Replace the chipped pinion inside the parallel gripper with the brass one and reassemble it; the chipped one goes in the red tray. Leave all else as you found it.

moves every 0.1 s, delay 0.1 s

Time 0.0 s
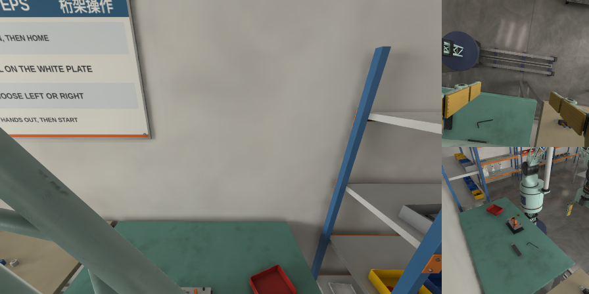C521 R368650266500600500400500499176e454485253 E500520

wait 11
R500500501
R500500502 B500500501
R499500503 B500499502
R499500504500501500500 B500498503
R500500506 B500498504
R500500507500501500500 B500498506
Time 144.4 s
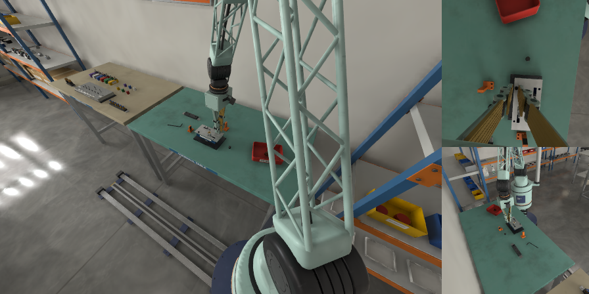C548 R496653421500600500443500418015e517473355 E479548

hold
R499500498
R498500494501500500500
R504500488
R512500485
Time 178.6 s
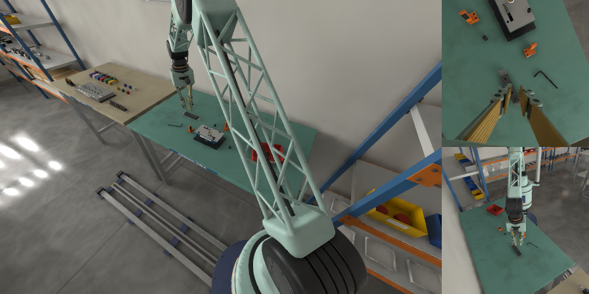C548 R442651473501600498411500453023e487511380 E479548

R488530518503492501500
R496530507
R499518500
R500507500
hold
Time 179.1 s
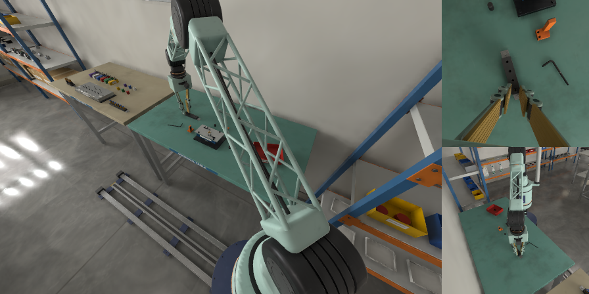C549 R436663481501600499418500442023e482525387 E479548

R500500500500500501484
R500500500
hold
hold
hold
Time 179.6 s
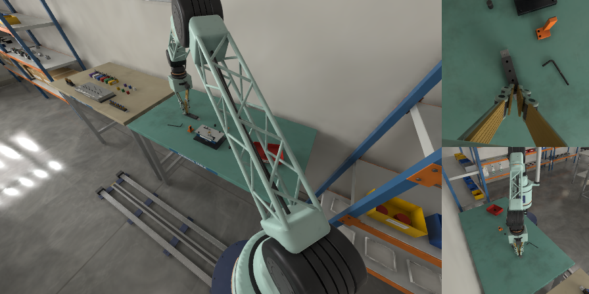C548 R436663481500600500418500442009e483524387 E479548

hold
R500500500500500500497
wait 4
R500485500
R501469498
R508460490
R516466480
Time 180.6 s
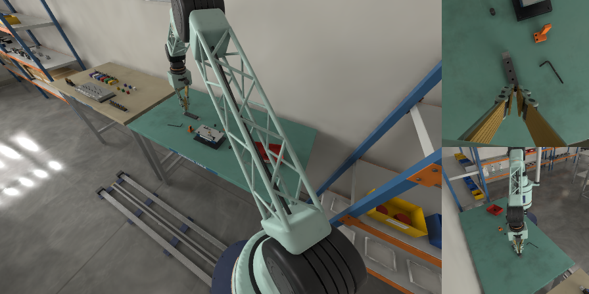C548 R438653479500600500418500442008e485517384 E479548

R525475470
R530482463
R533488460499501499500
R533488459
R532487459
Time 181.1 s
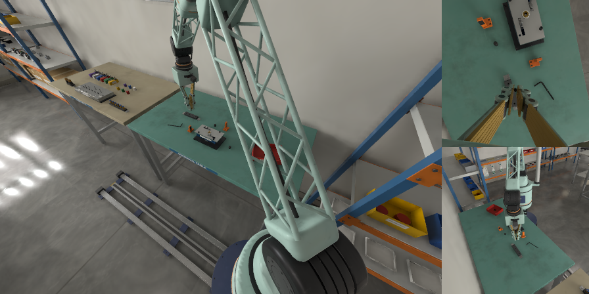C548 R453643461499600502418500443008e495493370 E479548

R532488459
R532488460
R532490461
R530497462
R527506466
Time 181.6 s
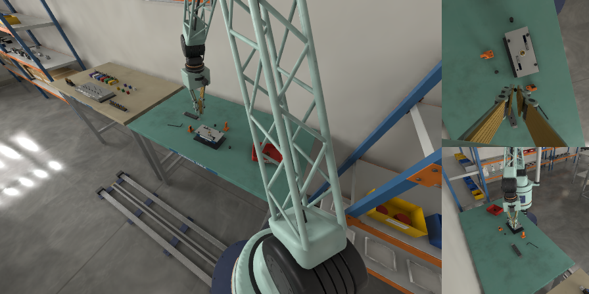C548 R469638442499600502418500443008e504479358 E479548

R516517479
R506523493498501499500
R500518500
R501507500
hold
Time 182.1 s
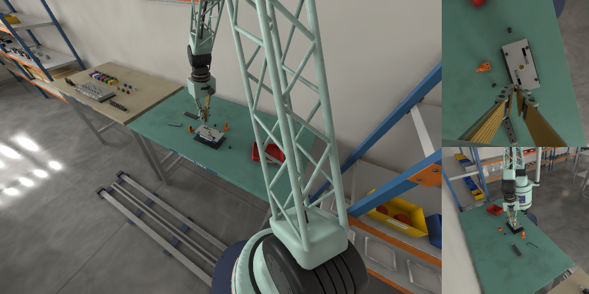C549 R475645434500600500417500444008e507477356 E479548

hold
hold
hold
R499505498
R499511495
R499513496
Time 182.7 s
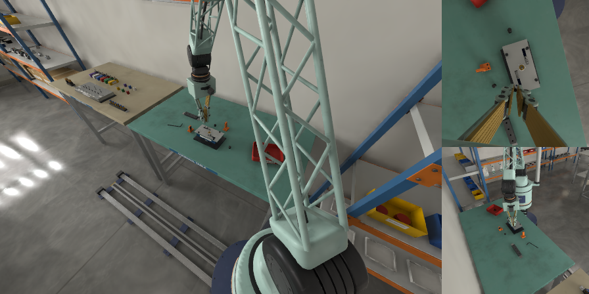C548 R475646434500600500417500444008e506478357 E479548

R500512498
R500510500
R500508500
R500505500
R500503500
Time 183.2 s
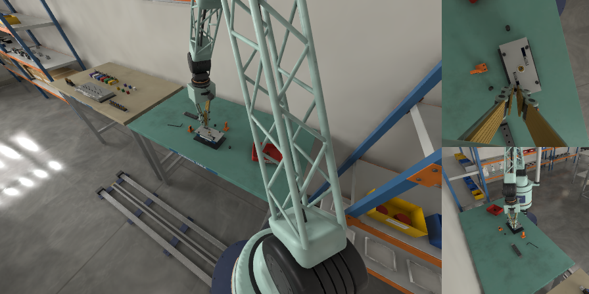C548 R475652433500600500417500444008e505480359 E479548

hold
hold
R500501500499500500506
hold
hold
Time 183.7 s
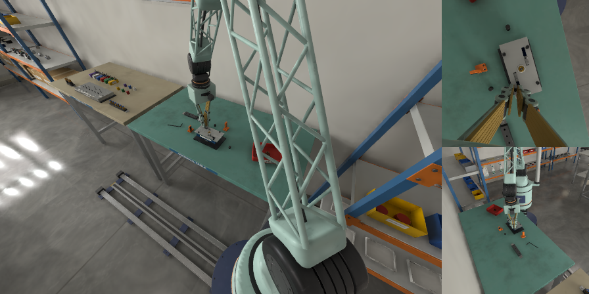C548 R475652433500600500417500444008e505480360 E479548

hold
hold
hold
R500500500
R500501500
R501502501
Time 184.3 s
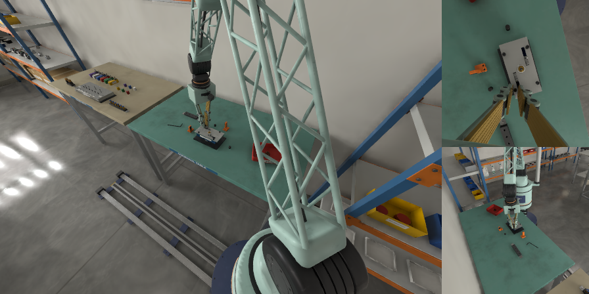C548 R475653433500600500417500444015e505481360 E479548

R503501502
R503500506
R499500512
R495500512
R491500504
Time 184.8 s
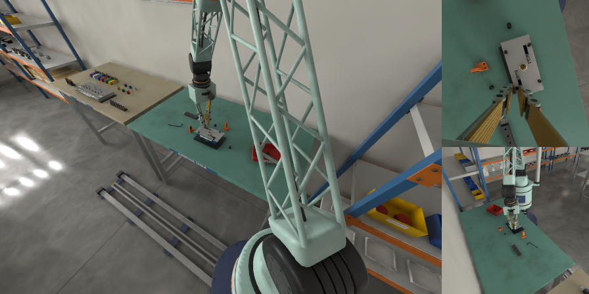C548 R474653436500600499417499444016e505482362 E479548

R494499492
R501499480
R509499481
R512499491
R507499507
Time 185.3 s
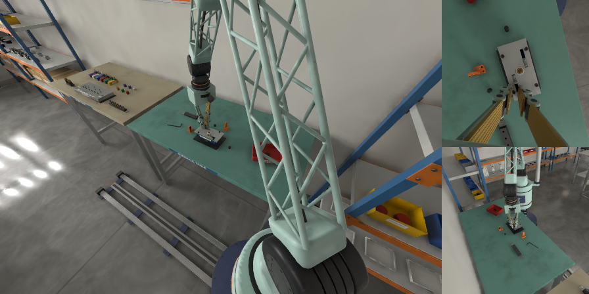C548 R475653431500600501418500443015e504480359 E479548

R499500521499500500500
R491501519
R488501509
R493500493
R501500480
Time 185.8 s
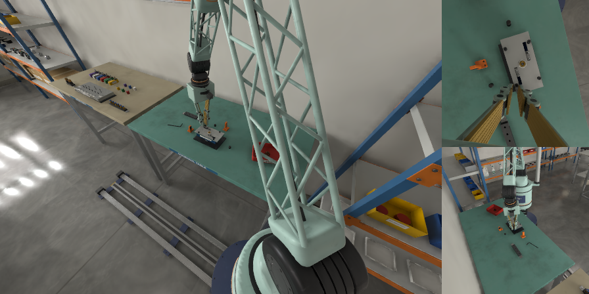C548 R472653436500600499417499444015e504483362 E479548

R509499481
R512500492
R507500507
R499500520
R491500519
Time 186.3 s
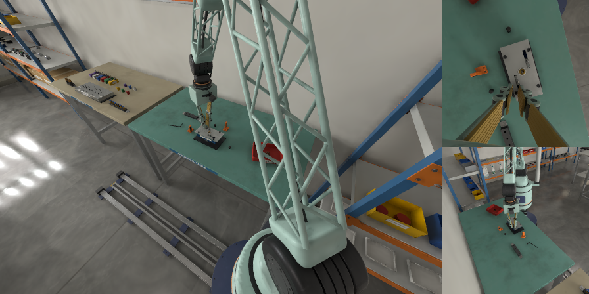C548 R476653434500600499418500443016e505481361 E479548

R488500509
R493500493
R501500480
R509500481
R512500491
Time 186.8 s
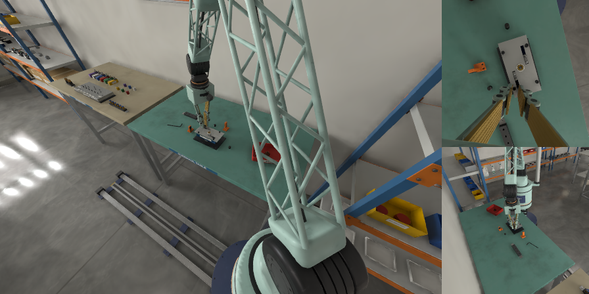C548 R475653431500600501418501443016e504480359 E479548

R507500507
R499500521
R491501519
R488502509
R493500493
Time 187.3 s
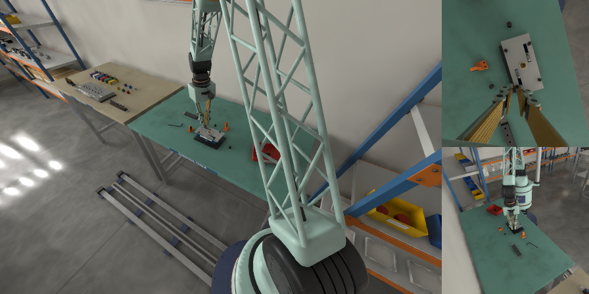C548 R473653436500600498417499444015e504483362 E479548

R501500480
R509500481
R512500491
R507501507
R499500520
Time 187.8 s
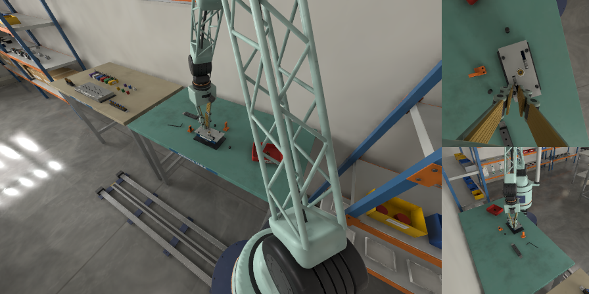C548 R476653432500600501418500443015e505480359 E479548

R491500519
R488501509
R493500493
R501500480
R509500482
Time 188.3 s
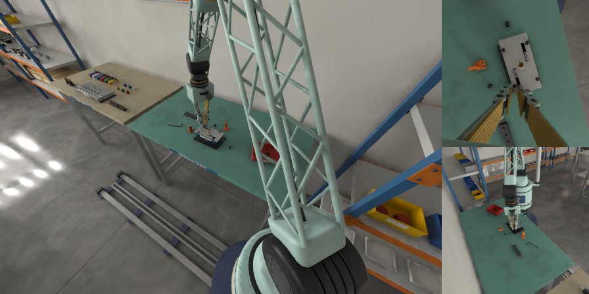C548 R473653433500600500418500443016e504481360 E479548

R512501491
R507500507
R499500521
R491500519
R488501508
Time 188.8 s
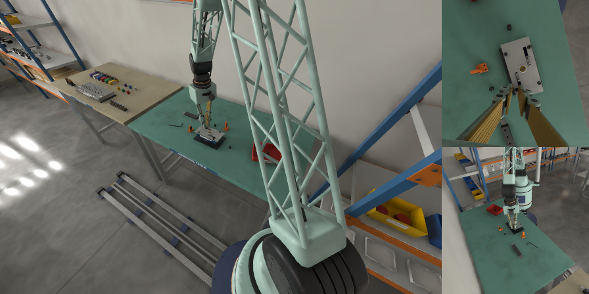C548 R474653436500600499418499443015e505482362 E479548

R493500492
R501500480
R509500481
R512500492
R508500507
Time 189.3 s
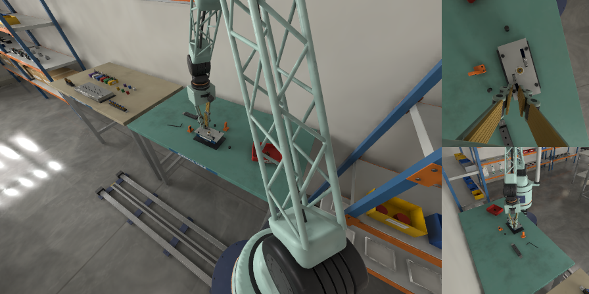C548 R475653431500600501418501443015e504480359 E479548

R499500520
R490501519
R488501509
R491500496
R498500487
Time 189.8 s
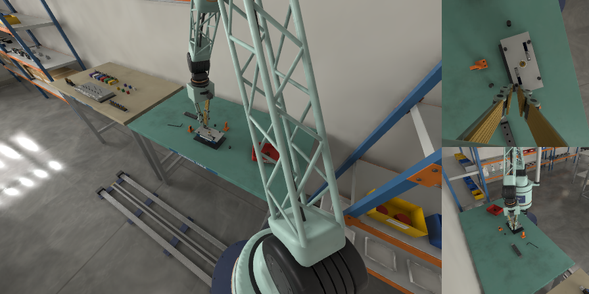C548 R473653436500600499418499443015e504483362 E479548

R503500487
R502500490
hold
hold
hold
